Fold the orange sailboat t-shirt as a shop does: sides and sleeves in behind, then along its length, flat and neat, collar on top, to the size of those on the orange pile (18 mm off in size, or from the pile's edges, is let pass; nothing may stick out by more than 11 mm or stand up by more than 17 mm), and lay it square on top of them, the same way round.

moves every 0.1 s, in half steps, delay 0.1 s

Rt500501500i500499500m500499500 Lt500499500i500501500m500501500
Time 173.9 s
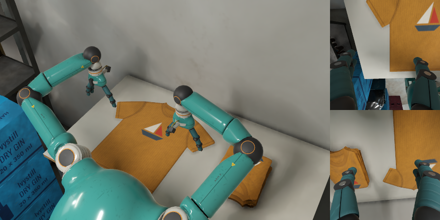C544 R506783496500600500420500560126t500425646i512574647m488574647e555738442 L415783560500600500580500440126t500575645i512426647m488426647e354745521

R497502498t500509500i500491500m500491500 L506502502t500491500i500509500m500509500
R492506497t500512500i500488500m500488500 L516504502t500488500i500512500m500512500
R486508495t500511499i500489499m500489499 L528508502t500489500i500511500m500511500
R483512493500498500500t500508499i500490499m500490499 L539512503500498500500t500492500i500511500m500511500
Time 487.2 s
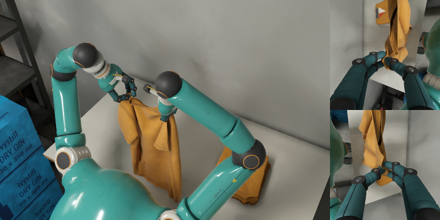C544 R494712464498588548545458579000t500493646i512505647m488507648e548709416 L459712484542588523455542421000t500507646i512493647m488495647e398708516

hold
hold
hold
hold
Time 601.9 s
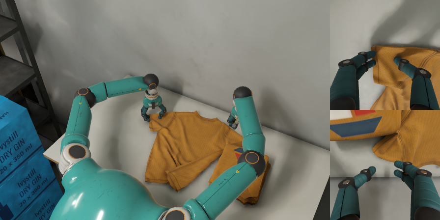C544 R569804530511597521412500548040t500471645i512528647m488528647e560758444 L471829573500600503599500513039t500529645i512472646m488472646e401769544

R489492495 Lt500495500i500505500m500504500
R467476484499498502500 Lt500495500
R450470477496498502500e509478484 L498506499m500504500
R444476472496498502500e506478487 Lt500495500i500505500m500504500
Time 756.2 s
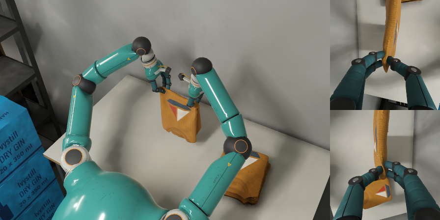C544 R517758523490595529552480583002t500489646i512506647m488509646e550743449 L487758543531595504448520417002t500510645i512492647m488490646e407745539

R504490466496498502500e516484474 L504490466496500502500e501478491
R504490466496498502500e517486473 L503490465496498502500e504480491
R504492466496500502500e516484470 L503492465496498502500
R506494467496500502500e517490473 L504494466
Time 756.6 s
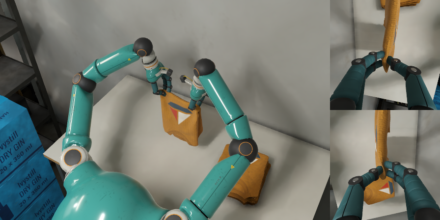C544 R518756516489596527552483584002t500489646i512506647m488509646e553739443 L487756535529596501448517416002t500510645i512492647m488490646e408741537

R505496469496498502500e515496479 L505496469499500502500
R504498473 L504498473496500502500
R503498478 L503498478
R504500483499500502500 L503498482
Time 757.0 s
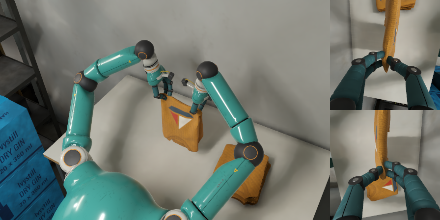C544 R519755510487596525552485584002t500489646i512506647m488509646e556739439 L488755529528596499448514416002t500510645i512492647m488490646e409740537

R504500488 L502500487
L502500494
R500500497
hold
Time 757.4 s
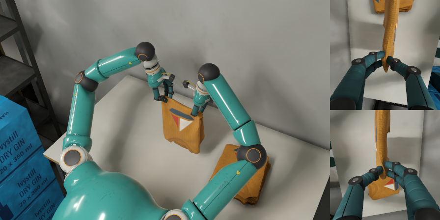C544 R519756508487596524552486584002t500488646i512506647m488509646e557739438 L489755526528596499448514416002t500510645i512492647m488490646e410740537

hold
hold
hold
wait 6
R500500497 L498500496
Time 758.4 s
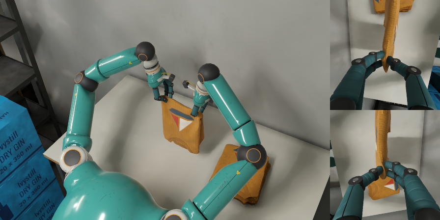C544 R519756508487596524552486584002t500488646i512506647m488509646e557739438 L489755526528596499448514416002t500510645i512492647m488490646e410740537

R499498492 L499500492499498502500
R499498487499498502500 L499498487
R500500486 L499498484
R500500483497500500500 L497500480497500500500
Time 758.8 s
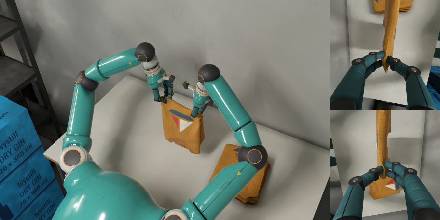C544 R519755505486596524551486585002t500488646i512506647m488509646e558739436 L488755524527596499449513415002t500510645i512492647m488490646e410739537

R498500479497500500500e506488482 L496500478
R497498476e507486476 L497500476497500500500
R500498473497498500500e509490477 L498498472499500502500
R499500470496498502500e509494480 L499498467498498503500
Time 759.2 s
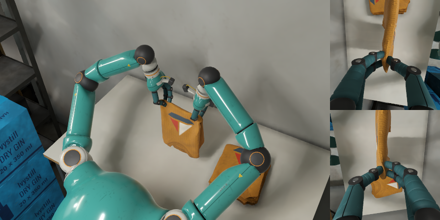C544 R519755501486596523551488585002t500488646i512506647m488509646e559738433 L488755520527596497449512415001t500510645i512492647m488490646e410739536

R499500467496498502500 L500500466496498502500
R500500466496498502500 L499502463
R501498464 L501498461496500502500
R503500461496500502500 L502498460496498502500
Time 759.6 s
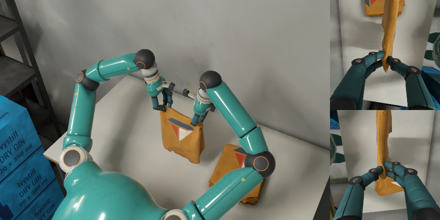C544 R518755493484597520550490586002t500488646i512506647m488509646e563737427 L487755511525597495449509414001t500510645i512492647m488490646e412737535

R503500461495498504500 L503500461496498502500
R505500462 L503500461496498502500
R505500462496498502500 L503500461496498502500m500522489
R505500462496498502500 L505500462
